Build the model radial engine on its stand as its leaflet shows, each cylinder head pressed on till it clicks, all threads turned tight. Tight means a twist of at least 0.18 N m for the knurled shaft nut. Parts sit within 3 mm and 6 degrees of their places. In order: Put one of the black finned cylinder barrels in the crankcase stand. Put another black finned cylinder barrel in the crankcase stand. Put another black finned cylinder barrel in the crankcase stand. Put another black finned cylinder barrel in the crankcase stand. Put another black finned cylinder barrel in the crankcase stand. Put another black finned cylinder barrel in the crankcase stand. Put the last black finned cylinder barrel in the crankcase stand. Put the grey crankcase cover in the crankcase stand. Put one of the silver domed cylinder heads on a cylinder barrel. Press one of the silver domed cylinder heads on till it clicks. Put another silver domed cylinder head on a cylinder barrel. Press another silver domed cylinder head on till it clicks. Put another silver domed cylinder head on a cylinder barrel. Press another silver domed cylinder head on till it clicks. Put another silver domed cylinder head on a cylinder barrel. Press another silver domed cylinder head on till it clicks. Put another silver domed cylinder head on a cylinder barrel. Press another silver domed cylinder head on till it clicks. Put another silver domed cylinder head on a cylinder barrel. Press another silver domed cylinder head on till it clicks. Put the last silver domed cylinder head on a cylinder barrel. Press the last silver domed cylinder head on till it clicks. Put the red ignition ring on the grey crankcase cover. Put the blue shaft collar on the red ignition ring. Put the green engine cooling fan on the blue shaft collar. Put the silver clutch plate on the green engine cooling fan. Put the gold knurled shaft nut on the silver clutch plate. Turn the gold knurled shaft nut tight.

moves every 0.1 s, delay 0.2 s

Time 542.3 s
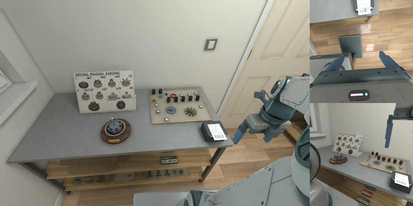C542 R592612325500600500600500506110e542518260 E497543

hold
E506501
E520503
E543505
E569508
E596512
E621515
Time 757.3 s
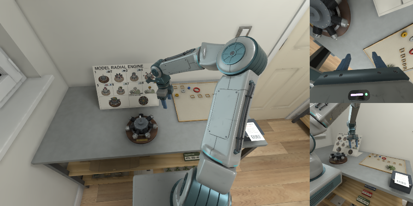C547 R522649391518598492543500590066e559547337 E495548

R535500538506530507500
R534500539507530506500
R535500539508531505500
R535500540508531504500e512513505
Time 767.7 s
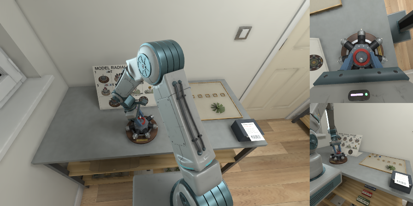C547 R483667370534594496491499400051e505544331 E495548

R500506500
R500508500
R500508500
R500506500
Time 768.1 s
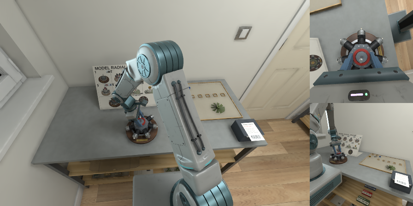C547 R483668370534594496491499400051e505545331 E495548

R500504500
hold
hold
R500500499500500500510
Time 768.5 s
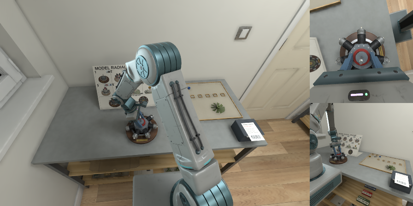C547 R483670370534594496491499400051e504546332 E495548

hold
hold
hold
hold
R500495500
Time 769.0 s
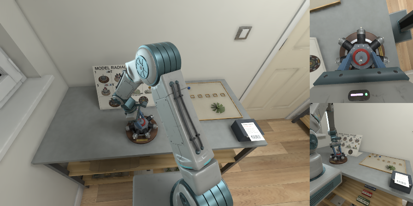C547 R483670370534594496491499400061e504546332 E495548

R500488500
R500473500
R502459502500500499492
R507450507500498499500
R514449513500496499486e522480484
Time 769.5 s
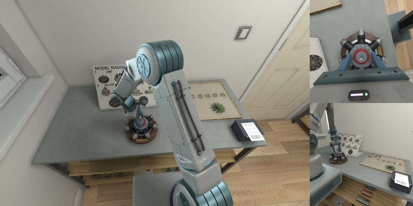C547 R483665370534594496492499400061e505543330 E495548

R523454524500494499500
R531461532500492498495
R537474539499490497500
R540484543500489497500
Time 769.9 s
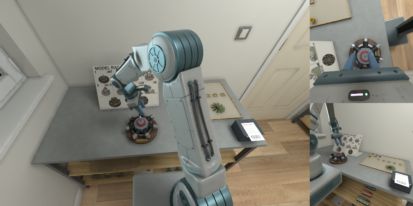C547 R488645375535594499497500400039e513535323 E495548

R543494546500489498500
R544498546500490498500
R544499547501490498500
R544500547501489498500
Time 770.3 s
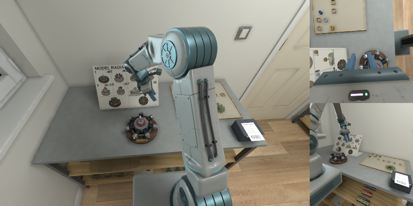C547 R504637392537593504512499401034e520535325 E495548

R543499547501489498500e519513519
R544500547501489498500e520515520
R544500547501489498500e520517520
R543499547501489498500e519518520
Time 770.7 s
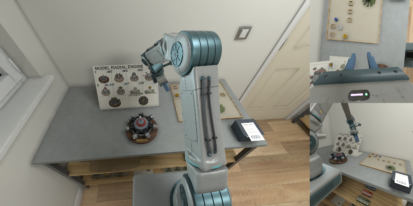C547 R525637414539592511528499404034e529541335 E495548

R543499547502490498500e520521521
R543499547502490498500
R543500547501489498500
R542499547501489498500
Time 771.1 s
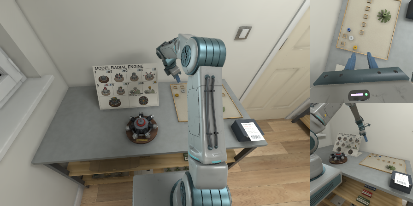C547 R541637431539591517541499409034e535547342 E495548

R540503545502490499500
R536507540502491499500
R526517530502493499500
R516526520501495499500
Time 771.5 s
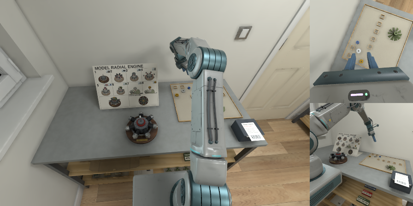C547 R558637450538589524554499416034e543560351 E495548

R509534512
R506537509501498500500
R505539507
R505539506501498500500
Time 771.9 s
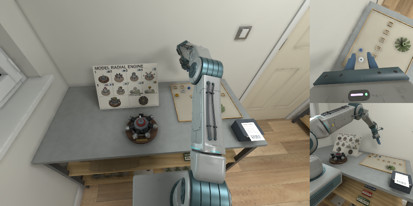C547 R567647459537589527560499420034e547572357 E495548

R505539506
R505539506500498499500e504527509
R505537507
R505534506501499500500
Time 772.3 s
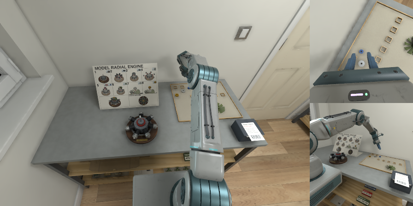C547 R569665462536589529562500422034e548584362 E495548

R503526504501499500500
R502516502
R501507501
R501503501
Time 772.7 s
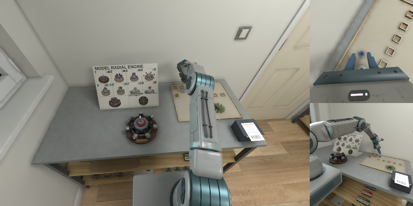C547 R571678464537588530563500423034e548593364 E495548

hold
hold
hold
R501504501
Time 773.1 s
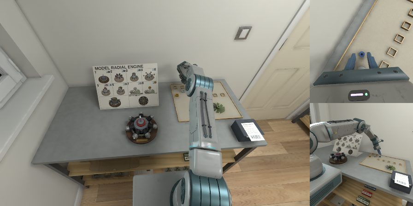C547 R571679464537588530563500423034e548594364 E495548

R503510502
R505517503
R506520504
R505517504
R503511503
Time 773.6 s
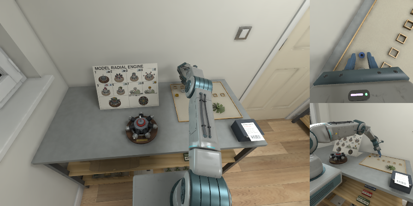C547 R573684465537588530563500423034e549601365 E495548

hold
hold
hold
R500500500500500500480
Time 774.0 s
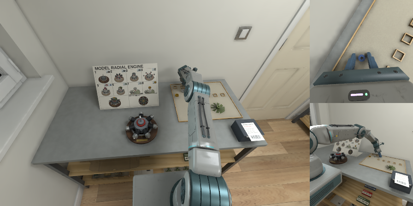C547 R574688466537588530563500423034e549605366 E495548

hold
hold
hold
hold
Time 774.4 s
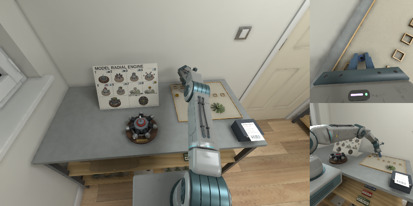C547 R574688466537588530563500423021e549605366 E495548

hold
R500497500500500500490
R500493499
R498483497
R496473494500502500500
R489461488500504500500
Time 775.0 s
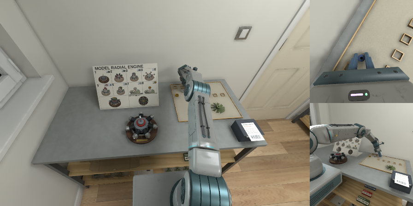C547 R574686466537588530563500423021e549604366 E495548

R482455480500506500500
R475454473500508500500e489444485
R470459467499510500500
R465470462499511501500
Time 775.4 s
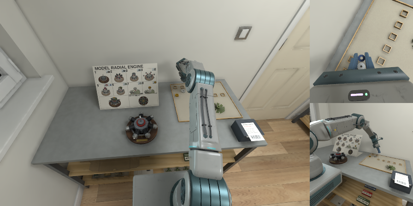C547 R569670460539588528558501419021e547587363 E495548

R461479457499512501500
R458487454500512500500
R456491453500512500500
R456492452499512500500
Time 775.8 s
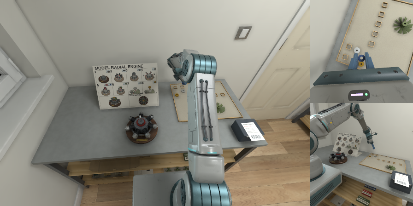C547 R552657442542588521543501410021e536562353 E495548

R456492452499512500500e476476481
R456493452499512500500e478478481
R455493452499512500500e478481481
R455492452499512500500
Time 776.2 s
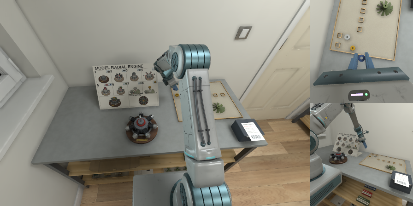C547 R536654425545588515530501405021e528553346 E495548

R455492453500512500500
R455492453500512501500
R455493452499512501500
R455492452499512500500
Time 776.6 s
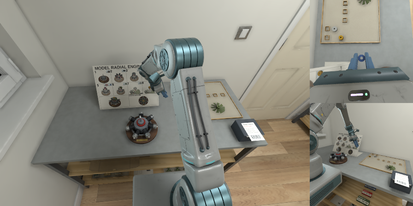C547 R518651406547588507514501401021e519546338 E495548

R455492453499512500500
R456494454500512500500
R459497456500511500500e486495488
R465502462500509500500
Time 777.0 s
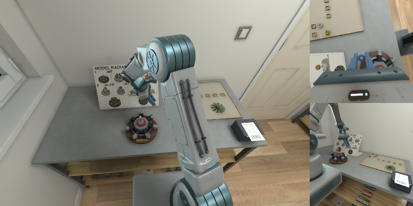C547 R497647384547588498494501400021e509540328 E495548

R472507470499508500500
R480509479499506500500
R487507488
R495504495500502501500
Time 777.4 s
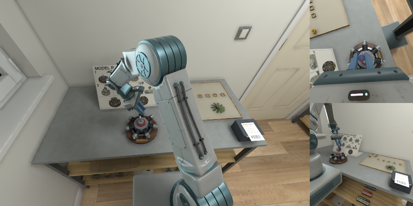C547 R486649372547588492484500401021e505540326 E495548

hold
hold
hold
hold
